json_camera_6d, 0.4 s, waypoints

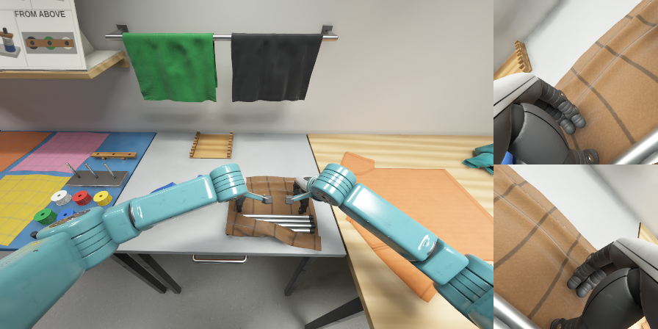R 166 123 604, 0 76 65, 1 -65 76, 39, tips 15 20 124, 21 74 125, 4 74 125. L -22 122 605, 0 77 64, -1 64 -77, 30, tips 15 -26 124, 21 -69 125, 4 -72 124. Base. Head 0 45. Camera 1290, 0 -71 -71
{"right": {"position": [0.166, 0.123, 0.604], "rotation": [-1.000, -0.008, 0.011, 0.013, -0.646, 0.763], "gripper": 0.039, "thumb": [0.015, 0.020, 0.124], "index": [0.021, 0.074, 0.125], "middle": [0.004, 0.074, 0.125]}, "left": {"position": [-0.022, 0.122, 0.605], "rotation": [1.000, 0.004, -0.005, -0.007, 0.642, -0.766], "gripper": 0.030, "thumb": [0.015, -0.026, 0.124], "index": [0.021, -0.069, 0.125], "middle": [0.004, -0.072, 0.124]}, "base": [0.000, 0.000, 0.000], "head": [0.001, 0.785]}

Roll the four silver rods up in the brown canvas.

{"right": {"position": [0.166, 0.121, 0.606], "rotation": [-1.000, -0.008, 0.011, 0.014, -0.650, 0.760], "gripper": 0.050, "thumb": [0.015, 0.016, 0.124], "index": [0.021, 0.081, 0.125], "middle": [0.004, 0.080, 0.125]}, "left": {"position": [-0.023, 0.120, 0.609], "rotation": [1.000, 0.004, -0.005, -0.006, 0.649, -0.761], "gripper": 0.048, "thumb": [0.015, -0.015, 0.124], "index": [0.021, -0.082, 0.125], "middle": [0.004, -0.081, 0.125]}, "base": [0.000, 0.000, 0.000], "head": [0.003, 0.784]}
